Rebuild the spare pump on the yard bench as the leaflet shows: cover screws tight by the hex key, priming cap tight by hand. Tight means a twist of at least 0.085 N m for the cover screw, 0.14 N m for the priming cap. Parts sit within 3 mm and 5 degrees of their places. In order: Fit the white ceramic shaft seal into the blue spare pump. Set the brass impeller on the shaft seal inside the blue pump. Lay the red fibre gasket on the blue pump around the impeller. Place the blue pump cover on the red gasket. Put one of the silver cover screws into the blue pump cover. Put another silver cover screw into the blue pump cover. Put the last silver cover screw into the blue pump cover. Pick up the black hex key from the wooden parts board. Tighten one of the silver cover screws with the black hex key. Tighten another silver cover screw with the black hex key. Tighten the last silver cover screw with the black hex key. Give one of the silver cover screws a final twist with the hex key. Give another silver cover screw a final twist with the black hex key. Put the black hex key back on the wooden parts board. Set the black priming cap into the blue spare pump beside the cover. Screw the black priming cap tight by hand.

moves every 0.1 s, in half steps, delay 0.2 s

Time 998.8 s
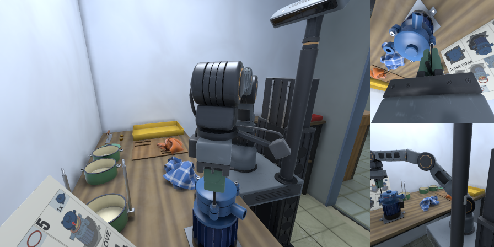C517 R514554320500600500456500410005e550515396

R500500500500598500500
R500500500500598500500
R500500500500598500500
R500500500500598500500
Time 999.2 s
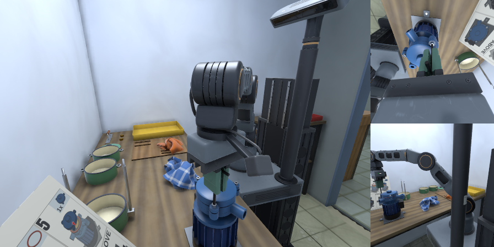C517 R514554320500600500407500463005e550515396

R500500500500598500500
R500500500500598500500
R500500500500596500500
R500500500500582500500
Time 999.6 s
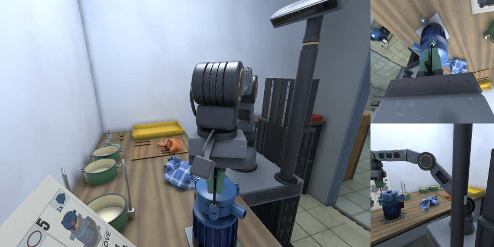C517 R514554320500600500406500534005e550515396

R500500500500570500500
R500500500499564498506
R501500502499560498500
R501500502499540498506
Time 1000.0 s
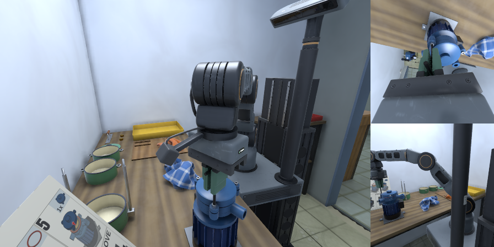C517 R514554320500600500439499580006e550515396

hold
R498500501499504498506
hold
hold
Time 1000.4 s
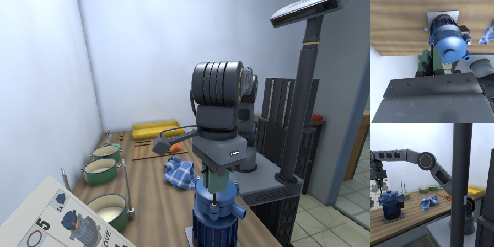C517 R514554320500600500459500591008e550515396

hold
R500500500500462500492
R500498500500430500500
R499488498500448500497
R498478504500478500500
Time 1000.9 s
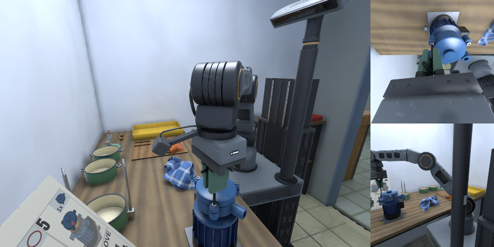C517 R514554321500600500443500582005e550515396

R494480517500480500500
R489484537500470500497
R482490560500464500500
R476494577500462500500
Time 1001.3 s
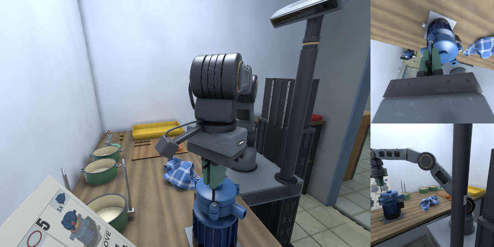C517 R514550323500600500425500566005e550513399

R475500580500462500500
R479504571500462500500
R487510545500462500500
R494512522500456500500
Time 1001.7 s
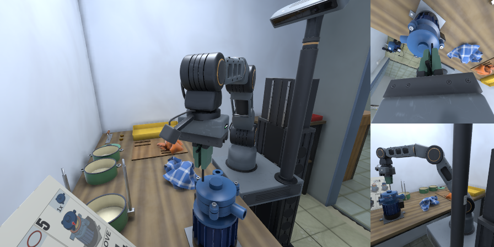C517 R509550339500600500409500542005e553505412

R499510505500434500500
R498504501500412500500
R500500500500400500500
R500498500500398500500
